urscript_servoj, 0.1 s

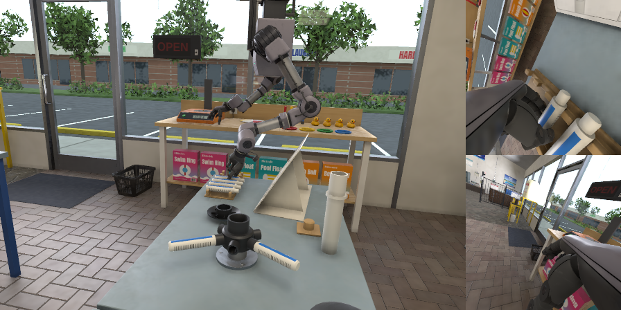R joints -51 58 106 -37 -39 133, 322 -526 213, 38 0 -93, 65 -71 26, 96, tips 15 -12 123, 26 105 124, 5 106 125, -16 106 122, -40 102 103. L joints -41 5 112 32 -55 -126, 184 251 35, 52 21 -83, 18 92 34, 24, tips 15 -25 124, 22 -64 125, 5 -64 126, -11 -40 66, -27 -38 60. Torso joints 602. Base. Camera 168 1606 497, 0 -97 -25, -100 -1 4
servoj([-0.8978, 1.0080, 1.8500, -0.6533, -0.6778, 2.3294]) # right
rq_move(0) # right
set_thumb([0.015, -0.012, 0.123]) # right
set_index([0.026, 0.105, 0.124]) # right
set_middle([0.005, 0.106, 0.125]) # right
set_ring([-0.016, 0.106, 0.122]) # right
set_little([-0.040, 0.102, 0.103]) # right
servoj([-0.7112, 0.0929, 1.9584, 0.5580, -0.9528, -2.1918]) # left
rq_move(190) # left
set_thumb([0.015, -0.025, 0.124]) # left
set_index([0.022, -0.064, 0.125]) # left
set_middle([0.005, -0.064, 0.126]) # left
set_ring([-0.011, -0.040, 0.066]) # left
set_little([-0.027, -0.038, 0.060]) # left
set_torso([0.602])
set_base([0.000, 0.000, 0.0000])

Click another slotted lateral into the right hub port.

servoj([-0.8974, 1.0076, 1.8503, -0.6528, -0.6778, 2.3286]) # right
rq_move(194) # left
set_index([0.022, -0.059, 0.125]) # left
set_middle([0.005, -0.066, 0.125]) # left
set_ring([-0.012, -0.040, 0.066]) # left
